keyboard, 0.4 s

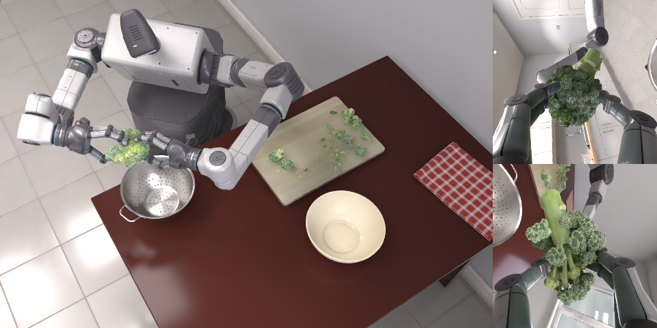R -324 1198 846, 97 24 -5, 25 -94 25, 43, tips 0 -40 145, 12 18 147, -12 23 146. L -269 1217 859, -93 15 34, 9 98 -18, 57, tips 0 43 145, 12 -28 146, -12 -36 146. Camera 1587, 1 83 55, 100 -2 0

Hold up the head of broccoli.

R> x15 L> d10 w3 k4 q3 j1 x15
